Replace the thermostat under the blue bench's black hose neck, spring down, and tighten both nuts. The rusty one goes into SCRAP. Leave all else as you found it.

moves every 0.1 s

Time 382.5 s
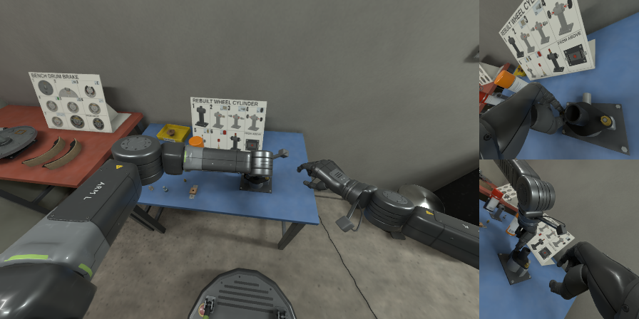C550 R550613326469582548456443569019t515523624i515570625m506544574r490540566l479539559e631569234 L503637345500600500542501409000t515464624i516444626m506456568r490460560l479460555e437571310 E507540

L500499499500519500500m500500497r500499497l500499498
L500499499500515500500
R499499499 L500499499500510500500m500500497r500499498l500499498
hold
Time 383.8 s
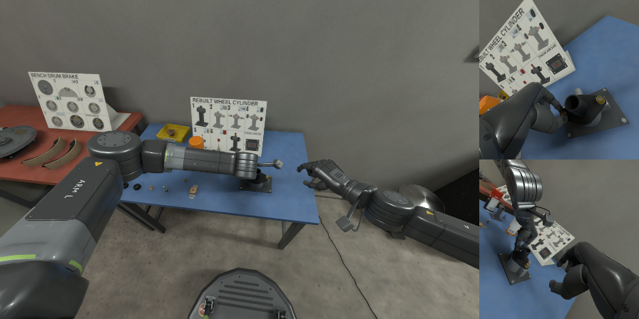C550 R550613326469582548456443569019t515523624i515570625m506544574r490540566l479539559e631569234 L503636345500600501503501400000t518463624i516443626m506455563r490458556l478458551e427567310 E507540

L500499499499506500500
hold
L497499499500500500500
hold
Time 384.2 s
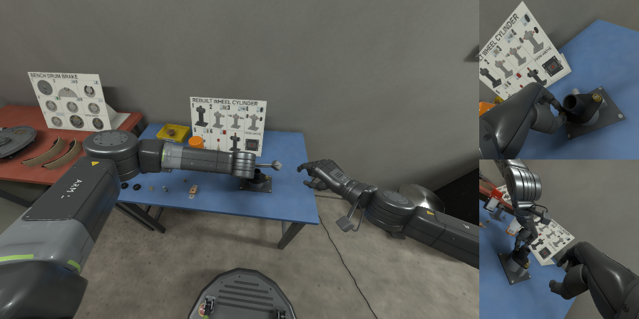C550 R550613325469582548456443569019t515523624i515570625m506544574r490540566l479539559e631569233 L503636344500600500497500400000t516463623i516444626m506455563r490457556l478458551e426566310 E507540

hold
L497498500t500487495i502515494
Lt499500500i500501500
L497496499t500501500i500499500
L497494499t500501500i500499500
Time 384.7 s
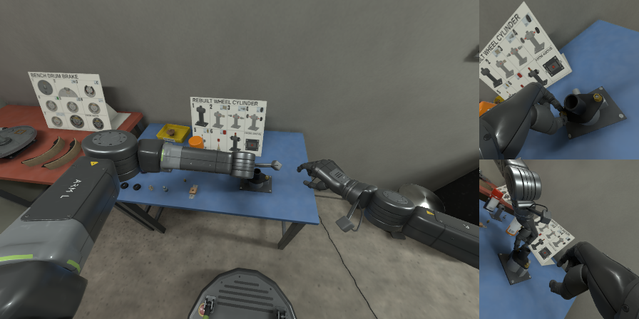C550 R550613325469582548456443569019t515523624i515570625m506544574r490540566l479539559e631569233 L503636344500600500497500400003t516465624i516441626m507455563r490457556l478458551e426566310 E507540

L498490499t500501499i500500499
L497485499501501500500t500502500i500500499
L493483497503504498500t499508500i499492499m500501504r500502503l500501503
L488484496506508497500t499510501i499488500r500503504
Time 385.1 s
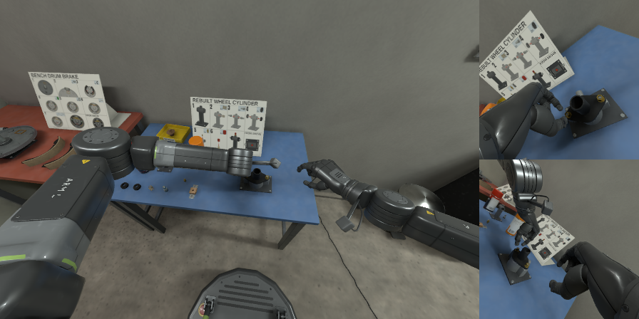C550 R550613326469582548456443569019t515523624i515570625m506544574r490540566l479539559e631569234 L501630344501600503494503400009t515470624i515437625m507456565r490459558l478459552e423564310 E507540

L482486494509512496500m500501508r500502506l501502506
L479487493511514495500i500496500m500500505l501501504e461492487
L478487491511515495500m500499504l500500503
L478487491511516495500m500500502r500500502l500500502
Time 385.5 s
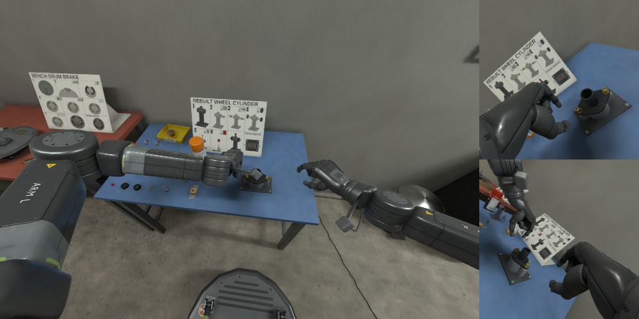C550 R550614326469582548456443569019t515523624i515570625m506544574r490540566l479539559e631570234 L494626342510598517475518405018t515476624i515430625m507456571r490460563l478460557e409562305 E507540

L478488491511516495500m500500502r500500502
L477488492512516494500m500500502r500500502
L477487492512516494500r500500502l501500501
L477487492511516494500m500500502
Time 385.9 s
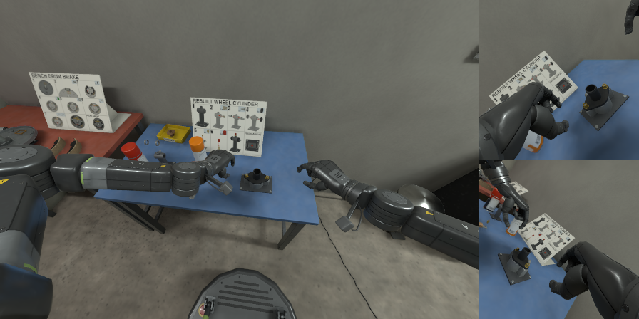C550 R550614326469582548456443569019t515523624i515570625m506544574r490540566l479539559e631570234 L487621340520594528459534415018t515476624i515430625m507456573r490460565l478461558e391562294 E507540

L478488492511516495500
L478488492512516495500l500500501
L479487492512515494500
L479488493510514494500
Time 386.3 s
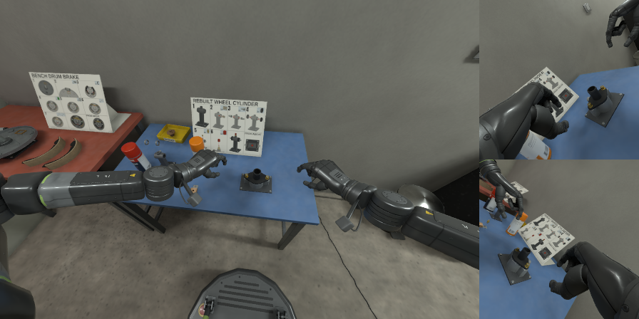C550 R550614326469582548456443569019t515523624i515570625m506544574r490540566l479539559e631570234 L478616337536586537444551435018t515476624i515430625m507456574r490460566l478461560e378562280 E507540

L483491494508512496500
L488494496506509498500
L495497497
L498498499501501499500
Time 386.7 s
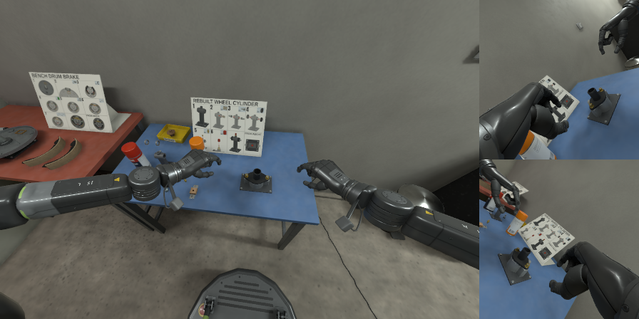C550 R550614326469582548456443569019t515523624i515570625m506544574r490540566l479539559e632570234 L474614336542582539440557444018t515476624i515430625m507456574r490460566l478461560e372563272 E507540

hold
hold
hold
hold
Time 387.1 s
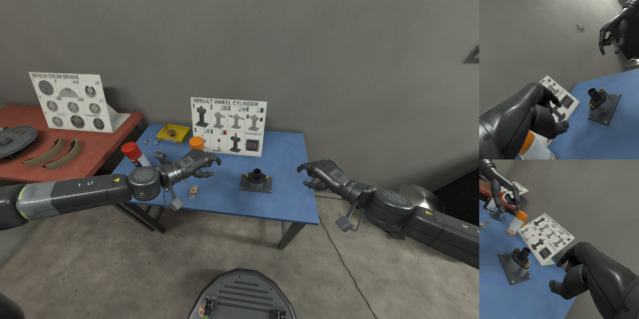C550 R550614326469582548456443569019t515523624i515570625m506544574r490540566l479539559e632570234 L474614336542582539440557444018t515476624i515430625m507456574r490460566l478461560e372563271 E507540

hold
hold
hold
hold
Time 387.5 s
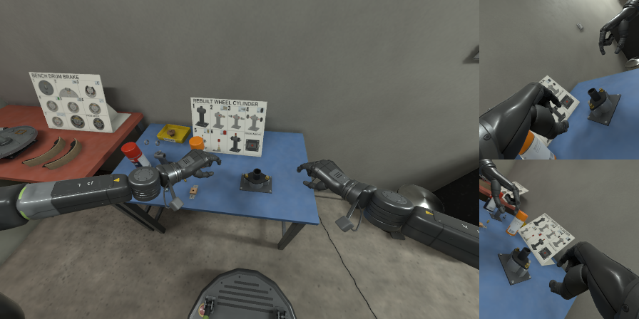C550 R550614326469582548456443569019t515523624i515570625m506544574r490540566l479539559e632570234 L474614336542582539440557444018t515476624i515430625m507456574r490460566l478461560e372563271 E507540

done
